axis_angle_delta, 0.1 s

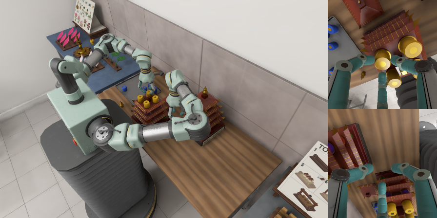R 429 -198 248, 0 0 -100, -71 70 0, 41, tips 0 -29 146, 25 14 147, -25 14 147. L 446 82 218, 0 0 -100, 3 -100 0, 36, tips 0 27 146, 23 -13 146, -22 -13 146. Base. Camera -65 -787 1118, 39 56 -73, 78 -63 -6

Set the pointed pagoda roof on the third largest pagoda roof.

right position: 0.0 0.0 0.0; gripper: 4.1; thumb: 0.0 0.0 0.0; index: 0.0 0.0 0.0; middle: 0.0 0.0 0.0
left position: 2.4 0.0 2.8; rotation: 0.04 0.06 1.00 1.0; gripper: 4.2; thumb: 0.0 0.2 0.0; index: 0.3 -0.2 0.0; middle: -0.3 -0.2 0.0
base: 0.0 0.0 0.0
